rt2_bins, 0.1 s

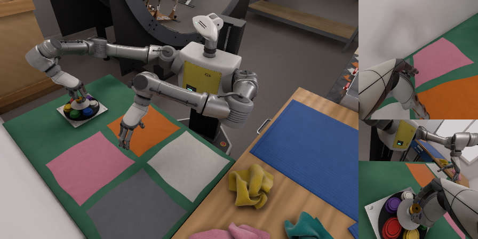R 581 -427 903, 0 0 -100, -26 97 0, 23, tips 15 27 134, 26 66 135, 7 67 135, -11 46 60. L 623 -72 905, 0 0 -100, -100 0 0, 104, tips 9 10 133, 25 -112 135, 7 -113 135, -11 -113 131. Base. Camera 1041 351 1593, -62 -32 -71, -50 86 6

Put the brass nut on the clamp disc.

0 128 128 127 128 128 128 234 128 128 128 128 128 128 128 128 128 128 128 128 128 128 128 128 128 128 0 128 128 128 128 128 128 128 128 128 128 128 128 128 128 128
